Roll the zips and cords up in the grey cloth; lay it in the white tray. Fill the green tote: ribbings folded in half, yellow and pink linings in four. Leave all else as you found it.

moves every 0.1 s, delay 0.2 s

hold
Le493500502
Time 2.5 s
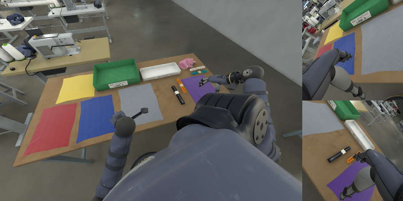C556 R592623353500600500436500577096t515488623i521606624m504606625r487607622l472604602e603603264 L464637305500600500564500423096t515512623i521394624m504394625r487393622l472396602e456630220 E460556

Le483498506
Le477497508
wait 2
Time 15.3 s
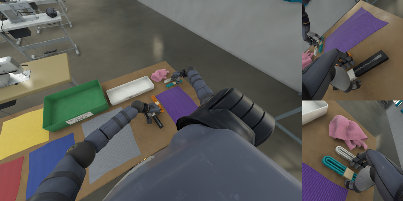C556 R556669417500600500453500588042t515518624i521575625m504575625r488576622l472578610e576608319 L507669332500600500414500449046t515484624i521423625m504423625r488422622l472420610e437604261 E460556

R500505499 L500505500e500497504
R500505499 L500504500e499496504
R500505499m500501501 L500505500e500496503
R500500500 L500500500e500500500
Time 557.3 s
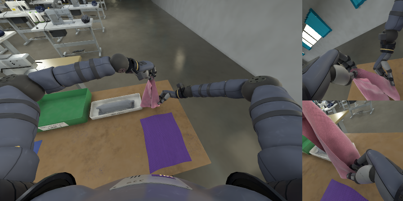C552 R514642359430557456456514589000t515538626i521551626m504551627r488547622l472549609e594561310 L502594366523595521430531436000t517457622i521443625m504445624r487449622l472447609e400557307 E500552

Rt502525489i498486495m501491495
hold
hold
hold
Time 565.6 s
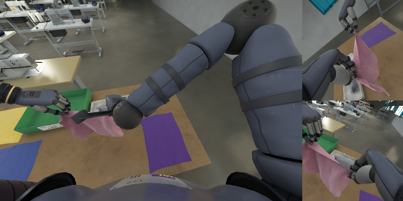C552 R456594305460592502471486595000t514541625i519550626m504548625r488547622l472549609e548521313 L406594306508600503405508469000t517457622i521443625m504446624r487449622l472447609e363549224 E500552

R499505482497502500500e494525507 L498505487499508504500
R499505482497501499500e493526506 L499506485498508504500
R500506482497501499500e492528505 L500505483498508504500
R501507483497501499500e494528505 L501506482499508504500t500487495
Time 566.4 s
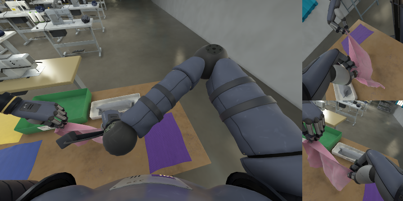C552 R456598290463593496475494597000t514541625i519551626m504548625r488547622l472549609e542542317 L405598293496600500400496492000t517456622i521442626m504445625r487449622l472447609e364550219 E500552

R501503493e499513501 L501503492500504502500
R501501497499500500500e498508499 L501502495
R501500499
L500499500
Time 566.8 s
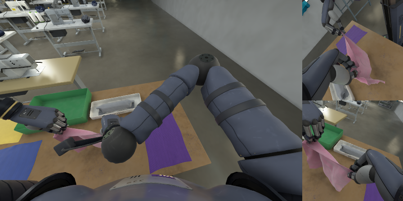C552 R456600287463593494475496597000t514541625i519551626m504548625r488547622l472549609e541548317 L406599289493600500400493498000t517456622i521442626m504445625r487449622l472447609e364550217 E500552

hold
hold
hold
hold
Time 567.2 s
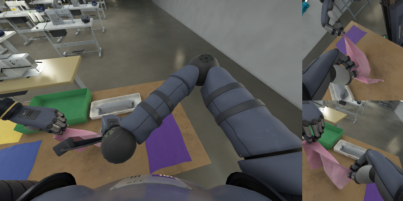C552 R456599287463593494475497597000t514541625i519551626m504548625r488547622l472549609e541548318 L406599289493600500400493498000t517456622i521442626m504445625r487449622l472447609e364550217 E500552

hold
hold
hold
hold
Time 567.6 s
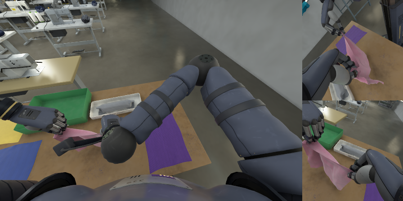C552 R456599287463593494475497597000t514541625i519551626m504548625r488547622l472549609e541548318 L406599289493600500400493498000t517456622i521442626m504445625r487449622l472447609e364550217 E500552

hold
hold
hold
hold
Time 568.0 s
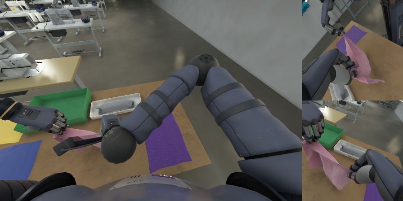C552 R456599287463593494475497597000t514541625i519551626m504548625r488547622l472549609e541548318 L406599289493600500400493498000t517456622i521442626m504445625r487449622l472447609e364550217 E500552

hold
hold
hold
hold
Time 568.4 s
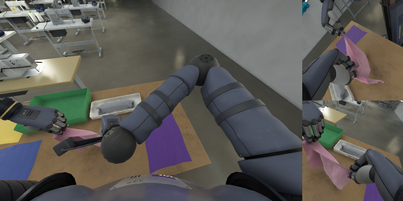C552 R456599287463593494475497597000t514541625i519551626m504548625r488547622l472549609e541548318 L406599289493600500400493498000t517456622i521442626m504445625r487449622l472447609e364550217 E500552

hold
R501503503e503507501 L500503502500499500500
R502506506e507513501 L501507506500498500500
R503510510e510521501 L501511510500497500500
R504513513e514527501 L501513514500497501500
R504513516e517529500 L501513516500498501500
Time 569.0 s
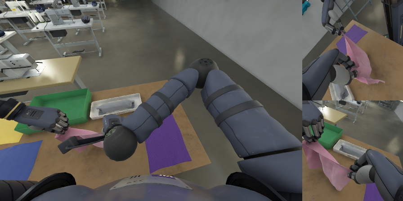C552 R456603290463593494475497597000t514541625i519551626m504548625r488547622l472549609e543553318 L406603292493600499400493494000t517456622i521442626m504445625r487449622l472447609e364550219 E500552

R504513516e517528499 L501513516500498500500
R503513516t503522491e516526498 L501513516t500487495
R503514516501500500500e515520498 L501514517
R502513517e513510499 L501513517
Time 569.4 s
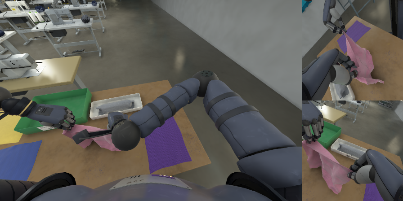C552 R457608296463593494475497597000t514541625i520551626m504548625r488547622l472549609e550565318 L407608298493600499401493492000t517456622i521441626m504445625r487449622l472447609e362550226 E500552

R502513518501500501500e513504500 L501513517i499513495
R502513517501500501500 L501513517l500501500
R503513517 L501513517m500505498
R502513516501500500500 L501514516
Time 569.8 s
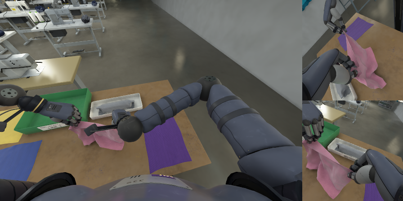C552 R458614303463593495475495597000t514541625i520551626m504548625r488547622l472549609e555568317 L407613305494600499401493492000t517455622i520441626m504445625r487449622l472447609e362551234 E500552

R502514517 L501514516
R502514516 L501514516r500501500
R502514516 L501514516
R502513517501500501500e507502499 L501513516
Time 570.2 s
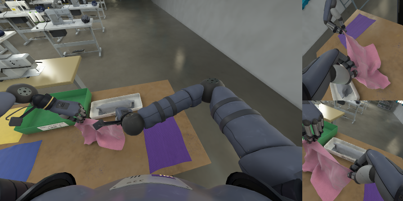C552 R459620310463593496475494597000t514541625i520551626m504548625r488547622l472549609e558570317 L408619312493600499401493492000t517455622i520441626m504446625r487449622l472448609e362552242 E500552

R503513517 L501513516
R502513517 L501514516
R502514516501500500500 L501514516
R502514517 L501513517
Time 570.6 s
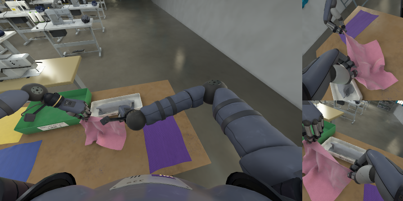C552 R459625317462592496475494597000t514541625i520551626m504548625r488547622l472549609e561572316 L409625319493600499401493492000t517455622i520441626m504446625r487450622l472448609e363553250 E500552

R502513517 L501513516
R502513517502500501500e503503499 L500513516
R501513516 L500513516
R501511515 L500512515
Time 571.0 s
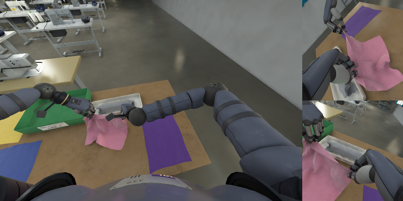C552 R460631324462592498475492596000t514541625i520551626m504548625r488547622l472549609e563574315 L409631326493600499401493492000t517455622i520441626m504446625r487450622l472448609e365555258 E500552

R501510514501500500500 L500510513
R501508511 L500507510
R502505507501501501500 L500505507
R501502504 L500503503
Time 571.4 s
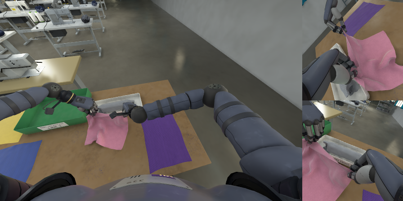C552 R460636329462592499475491596000t514541625i520551626m504548625r488547622l472549609e563576315 L409635331493600499401493492000t517455622i520441626m504446625r487450622l472448609e367558264 E500552

R501500502501500500500 L500501501
hold
hold
R499502497 L499502498
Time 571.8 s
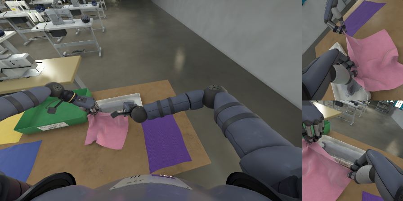C552 R460636330462592500475489596000t514541625i520551626m504548625r488547622l472549609e564576315 L409636333493600499401493492000t517455622i520441626m504446625r487450622l472448609e367558265 E500552

R497504493501501500500 L498504496500500501500
R495506488502502500500 L496506493
R493507484503502500500e488509497 L494507491500500502500
R492508482503502500500e487510496 L493508489500500502500
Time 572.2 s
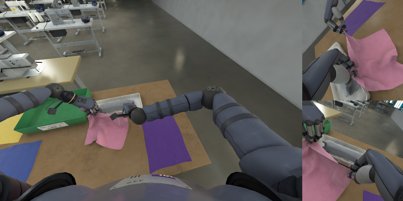C552 R459638328462592502476488596000t514541625i519551626m504548625r488547622l472549609e562579314 L409638331493600499401493492000t517455622i520441626m504445625r487450622l472448609e367558264 E500552

R492509482503502500500e486512495 L494508488500501503500
R493508482504502500500e485512495 L494508486500501503500
R493508482504502499500 L494508485500500503500
R492507482504502499500 L493507484499501504500
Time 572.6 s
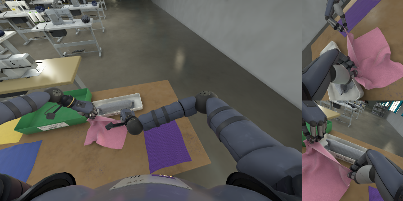C552 R456642320462592508479483596000t514541625i519551626m504548625r488547622l472549609e556584312 L406642326489599499401489493000t517455622i520441626m504445625r487450622l472448609e366558261 E500552

R492507481504502499500e486520489 L492507483499501504500
R492508482504503499500e488526485 L493507483500501504500
R493509483504503499500e489528482 L493508484500501504500
R493509482504502499500e490528480 L493509485500501504500
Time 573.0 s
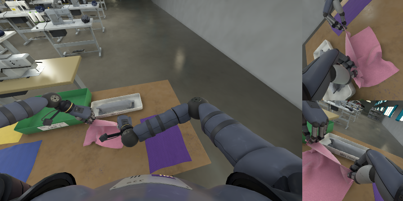C552 R452645313464592514482478596000t514541625i519551626m504548625r488547622l472549609e550592308 L402645319483599499402483494000t517455622i520441626m504445625r487450622l472448609e364557256 E500552

R493509483504502499500e490527479 L493510484500501504500
R492510484504502499500e490526478 L493510484500501504500
R493511483504502499500e490525477 L493510485500501503500
R494512483504502499500e491524476 L494510486499501503500
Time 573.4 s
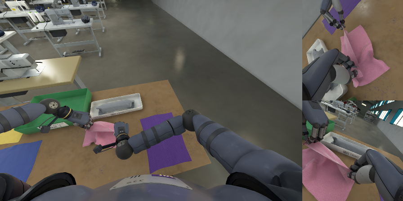C552 R449649306466592521485473595000t514541625i519551626m504548625r488547622l472549609e545603299 L399649313478597499403478495000t517455622i520441626m504446625r487450622l472448609e363557252 E500552

R494512484504502499500e492522475 L495511486499500503500
R495512487503502499500e494520475 L496510488500500502500
R496511488503502499500e495518477 L496508490500500502500
R498509491503501499500e497514481 L497507492
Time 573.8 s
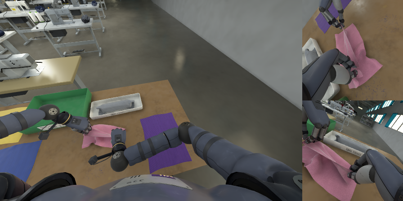C552 R446654300468591527487468594000t515541625i519551626m504548625r488547622l472549609e542613288 L397653307474597499404474496000t517455622i520441626m504446625r487450622l472448609e363556249 E500552

R499506494e499509486 L498505494500500501500
R500503497e499505493 L499503497
hold
hold
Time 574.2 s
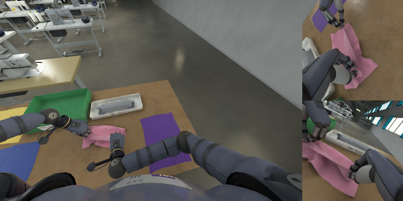C552 R445657297470591529488466593000t514541625i519551626m504548625r488547622l472549609e541617283 L396656304473596499404473496000t517455622i520441626m504446625r487450622l472448609e363556248 E500552

L500499501
hold
L500500500
R502501498501501499500 L501501496
R504503496e503506491 L502502492
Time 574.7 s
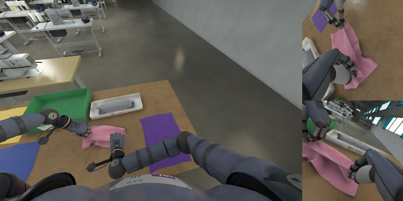C552 R445657297470591529488466593000t514541625i520551626m504548625r488547622l472549609e541617283 L396655304473596499404473496000t517455622i520441626m504446625r487450622l472448609e363556248 E500552

R506505495502500499500e506509488 L503504489
R508506494503500498500e506509488 L504505488
R508507494503501498500e504508488 L504506488
R507508495502501498500e504507488 L503507489
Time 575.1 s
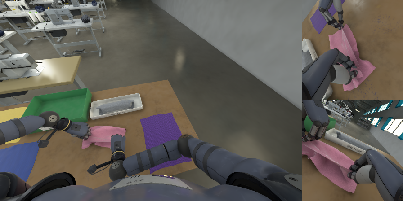C552 R448659295472590533488463592000t514541625i520551626m504548625r488547622l472549609e542620279 L397657300473596499404473496000t517455622i520441626m504446625r487450622l472448609e362556246 E500552

R506509496502501498500e503507488 L503508490500500499500
R506510496503502497500e502507488 L503509491500500498500
R506509497e502507488 L503508493500500498500
R504507498502501498500e502505490 L502506495
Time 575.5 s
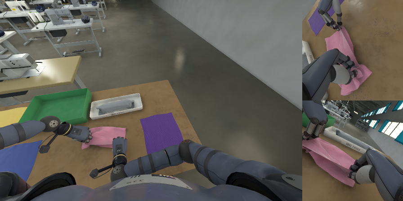C552 R450663293476590536488461591000t514541625i520551626m504547625r488547622l472549609e543623273 L399660296474597499403474496000t517455622i520441626m504445625r487450622l472448609e362556245 E500552

Re502503493 L501504497500500499500
hold
hold
hold
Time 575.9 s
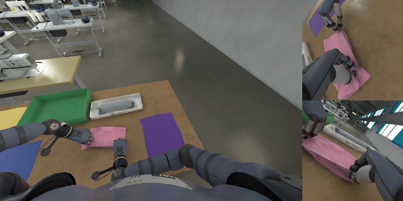C552 R451665293478590538488459591000t514541625i520550626m504547625r488547622l472549609e543625270 L400662295476597499403476496000t517455622i520441626m504445625r487450622l472448609e362556246 E500552

L499501500500500499500
R501501499e501503495 L500502500500500497500
R501502499499500499500e502504492 L500503499500500495500
R502502499499501498500e501504491 L499504499500500494500
